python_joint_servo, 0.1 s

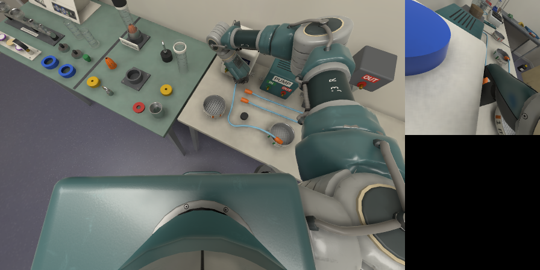R joints 81 19 -112 64 -100 99 -5, 578 -181 52, 12 -8 -99, -57 -82 -1, 11, tips 16 35 123, 26 61 126, 8 61 125, -10 43 56, -22 42 51. Torso joints 748. Base. Camera 110 -5 640, 31 0 -95, -2 -100 0
arm.servo_j([1.405, 0.339, -1.950, 1.114, -1.740, 1.731, -0.081])
arm.gripper.move(0.011)
arm.move_thumb(0.016, 0.035, 0.123)
arm.move_index(0.026, 0.061, 0.126)
arm.move_middle(0.008, 0.061, 0.125)
arm.move_ring(-0.010, 0.043, 0.056)
arm.move_little(-0.022, 0.042, 0.051)
torso.move(0.748)
base.move(0.000, 0.000, 0.000)

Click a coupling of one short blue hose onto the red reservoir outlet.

arm.servo_j([1.404, 0.336, -1.950, 1.108, -1.737, 1.733, -0.088])
arm.gripper.move(0.000)
arm.move_thumb(0.015, 0.035, 0.123)
arm.move_index(0.025, 0.062, 0.126)
arm.move_middle(0.007, 0.061, 0.125)
arm.move_ring(-0.010, 0.044, 0.056)
arm.move_little(-0.022, 0.042, 0.050)
base.move(-0.001, 0.000, 0.000)
